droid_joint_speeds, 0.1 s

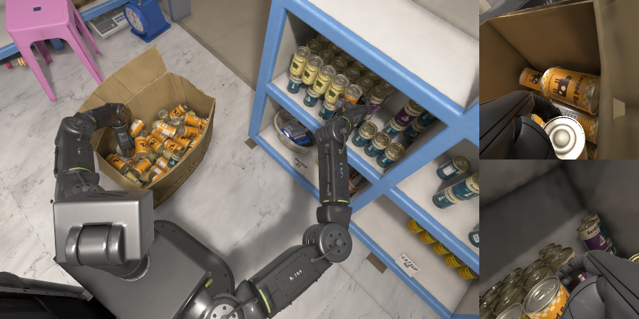R joints 84 26 -72 61 17 -45 142, 813 -173 653, 81 52 -26, 54 -84 0, 63, tips 12 1 105, 20 76 106, 5 77 106, -8 34 51, -18 33 47. L joints 54 61 -99 44 121 -73 -139, 347 544 185, -6 27 -96, 42 88 22, 50, tips 12 -7 105, 20 -68 105, 5 -71 105, -8 -33 56, -18 -33 50. Torso joints 204. Base. Camera 87 -184 1364, 40 21 -89, 58 -81 7

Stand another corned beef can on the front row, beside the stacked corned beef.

[-0.17, 0.49, 0.13, 1.11, -0.09, -0.59, 0.16, 0.16, -0.001, -0.046, -0.002, 0.000, 0.056, 0.000, 0.000, 0.041, 0.000, 0.000, 0.000, 0.000, 0.000, 0.000, 0.000, 0.00, 0.00, 0.00, 0.00, 0.00, 0.00, 0.00, 0.60, 0.017, -0.130, -0.050, -0.011, 0.063, -0.010, 0.000, 0.057, -0.022, 0.000, 0.000, -0.012, 0.000, 0.000, 0.000, 0.000, 0.000, 0.000, 0.00]
